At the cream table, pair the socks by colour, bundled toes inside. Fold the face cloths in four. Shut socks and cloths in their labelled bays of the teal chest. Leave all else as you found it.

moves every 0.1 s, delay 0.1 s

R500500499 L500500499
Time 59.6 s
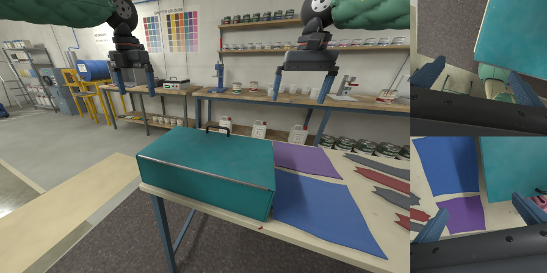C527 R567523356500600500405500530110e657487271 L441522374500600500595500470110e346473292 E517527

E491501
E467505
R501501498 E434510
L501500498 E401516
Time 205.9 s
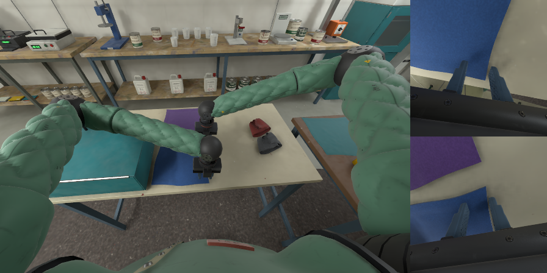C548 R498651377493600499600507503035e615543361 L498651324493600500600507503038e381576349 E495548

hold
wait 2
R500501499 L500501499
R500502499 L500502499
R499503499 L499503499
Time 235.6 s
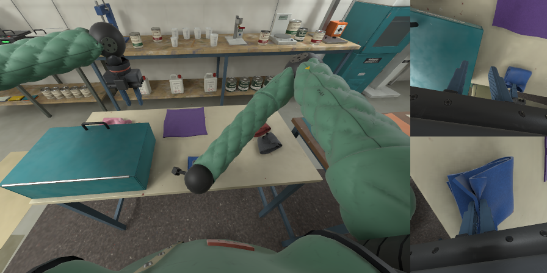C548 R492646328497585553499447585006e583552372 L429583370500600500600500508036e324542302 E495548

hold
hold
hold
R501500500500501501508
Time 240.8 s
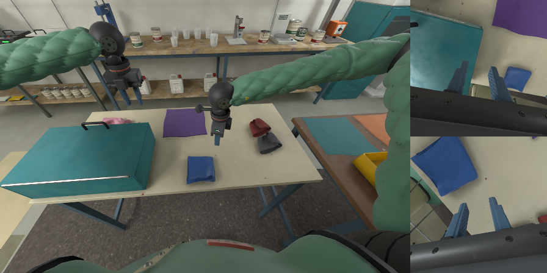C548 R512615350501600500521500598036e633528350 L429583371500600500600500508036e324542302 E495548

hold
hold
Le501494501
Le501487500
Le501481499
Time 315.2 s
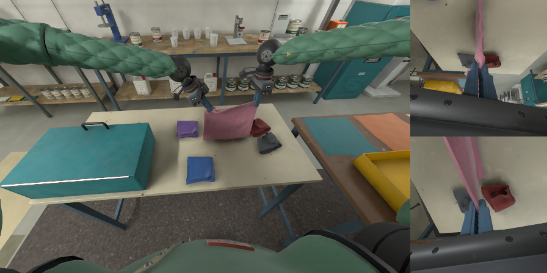C548 R558599390501600491486509599003e656511324 L506599383556583501509493599004e363518338 E495548

R496511516496500499500e484503518 L496511517497501500500
R497510516497500499500e484504518 L496511517497501500500
R497511516497500499500e483503518 L496511516497501501500
R496512515497500500500 L497511515498501501500
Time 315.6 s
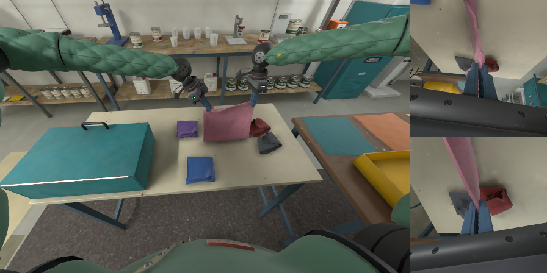C548 R557604397503599486486515598003e650512330 L505604390555583495511498599004e365524340 E495548

R497512515498500500500 L497513514498501501500
R497512515 L497513515
R497513514499500499500 L497513515499501501500
R497513514 L496513514
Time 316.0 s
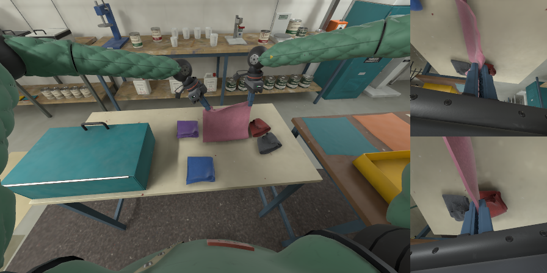C548 R556609404503598482486518597003e645514336 L504609397554584492513501599004e368529343 E495548

R497513514 L496513514500501501500
R497513514499499500500 L497514513
R497513513 L497514513499501501500e510511507
R497515513 L497514513
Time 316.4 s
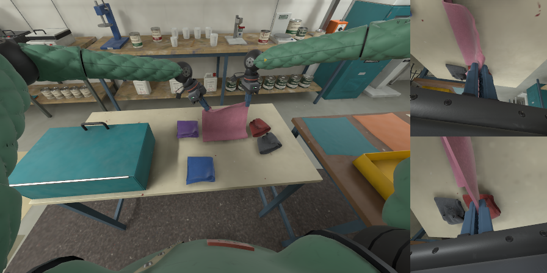C548 R555615411503598481486519597003e641517341 L503615403553585491514502599004e370534345 E495548

R498514512 L497514512501501501500
R498514511501500500500e488507511 L497514512502501501500
R497514511503500500500e489507510 L497514511503501501500
R497514512504500500500e490507509 L497514512504501502500
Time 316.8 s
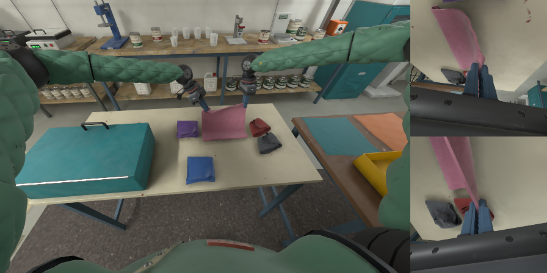C548 R554621416503598480485520597003e637520344 L502621409551585490516502599004e373538347 E495548

R498514511504500500500e491507508 L498515511504502502500
R498514511504500501500 L498515510504502502500
R498513509504500501500 L497514508504501502500
R498511507503500500500 L497511507504501502500
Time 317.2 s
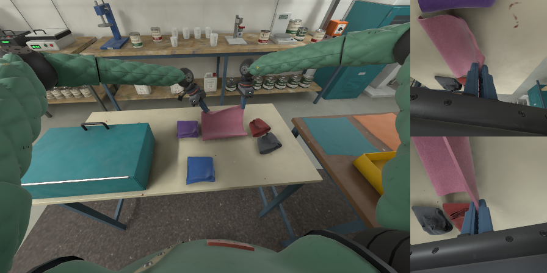C548 R554627421502599486485514598003e634523347 L501627414549587494518497598004e376540348 E495548

R498508505503500500500 L498508505503501501500
R498506503 L499506503502500500500
R499503501 L499503501
hold
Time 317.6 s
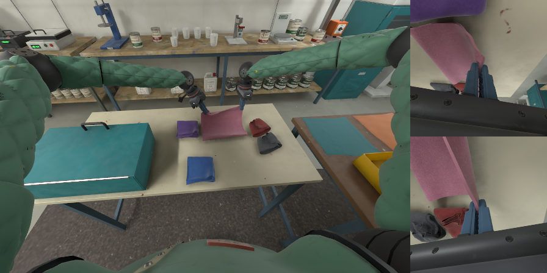C548 R553631424502599489485511598003e633525348 L501631417548588497519493598004e377542349 E495548

hold
R499500501 L499501501500501500500
R499501503499500500500 L499502503
R498503505498500500500 L498503505498501500500
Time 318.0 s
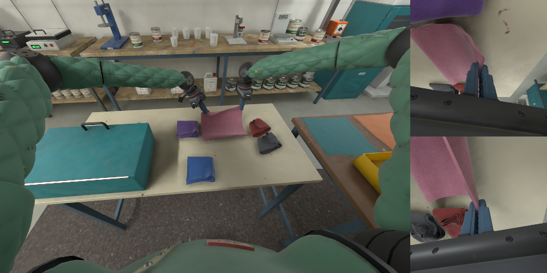C548 R553631425502599489485511598003e633525348 L501631418548588497520493598004e377542349 E495548

R498504507498500499500 L498503507497500500500
R498504509497500499500 L498504509497500500500
R498503510497500499500 L498505510497500499500e510510505
R498504511497501499500 L497504511497500499500
